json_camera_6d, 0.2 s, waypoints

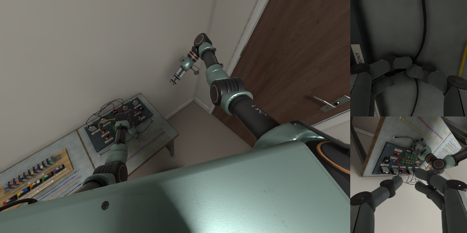R -7 -212 687, -63 65 44, -11 49 -87, 18, tips 0 -18 146, 12 17 147, -12 17 147. L -293 131 867, 0 50 86, 59 70 -41, 0, tips 0 5 129, 12 -4 130, -12 -3 130. Base. Camera 812, 0 -51 -86
{"right": {"position": [-0.007, -0.212, 0.687], "rotation": [0.773, 0.589, 0.235, -0.106, 0.485, -0.868], "gripper": 0.018, "thumb": [0.000, -0.018, 0.146], "index": [0.012, 0.017, 0.147], "middle": [-0.012, 0.017, 0.147]}, "left": {"position": [-0.293, 0.131, 0.867], "rotation": [0.805, -0.512, 0.299, 0.593, 0.695, -0.407], "gripper": 0.000, "thumb": [0.000, 0.005, 0.129], "index": [0.012, -0.004, 0.130], "middle": [-0.012, -0.003, 0.130]}, "base": [0.000, 0.000, 0.000]}

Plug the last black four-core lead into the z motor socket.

{"right": {"position": [-0.007, -0.213, 0.687], "rotation": [0.774, 0.589, 0.234, -0.106, 0.485, -0.868], "gripper": 0.018, "thumb": [0.000, -0.018, 0.146], "index": [0.012, 0.017, 0.146], "middle": [-0.012, 0.017, 0.146]}, "left": {"position": [-0.292, 0.131, 0.864], "rotation": [0.806, -0.510, 0.300, 0.592, 0.693, -0.412], "gripper": 0.000, "thumb": [0.000, -0.010, 0.117], "index": [0.012, 0.009, 0.122], "middle": [-0.012, 0.009, 0.122]}, "base": [0.000, 0.000, 0.000]}
